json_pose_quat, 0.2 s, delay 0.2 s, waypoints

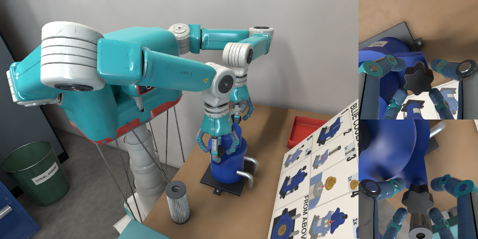R 427 20 185, 0 0 -100, 50 -87 -1, 47, tips 0 -30 123, 30 0 123, 0 30 123, -30 0 123. L 376 189 185, -1 0 -100, -61 80 0, 46, tips 0 30 123, 31 0 124, 0 -30 123, -30 0 123. Base. Camera 713 -342 596, -64 54 -54, 69 71 -12
{"right": {"position": [0.427, 0.020, 0.185], "rotation": [0.002, -0.966, -0.258, 0.002], "gripper": 0.047, "thumb": [0.000, -0.030, 0.123], "index": [0.030, 0.000, 0.123], "middle": [0.000, 0.030, 0.123], "ring": [-0.030, 0.000, 0.123]}, "left": {"position": [0.376, 0.189, 0.185], "rotation": [0.003, 0.320, -0.948, -0.001], "gripper": 0.046, "thumb": [0.000, 0.030, 0.123], "index": [0.031, 0.000, 0.124], "middle": [0.000, -0.030, 0.123], "ring": [-0.030, 0.000, 0.123]}, "base": [0.000, 0.000, 0.000]}

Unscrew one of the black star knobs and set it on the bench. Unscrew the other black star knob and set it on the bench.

{"right": {"rotation": [0.003, -0.966, -0.258, 0.001], "gripper": 0.035, "thumb": [0.000, -0.021, 0.123], "index": [0.021, 0.000, 0.123], "middle": [0.000, 0.022, 0.123], "ring": [-0.021, 0.000, 0.123]}, "left": {"position": [0.376, 0.188, 0.186], "rotation": [0.003, 0.321, -0.947, -0.001], "gripper": 0.036, "thumb": [0.000, 0.022, 0.123], "index": [0.023, 0.000, 0.124], "middle": [0.000, -0.023, 0.123], "ring": [-0.023, 0.000, 0.123]}, "base": [-0.001, 0.000, 0.000]}
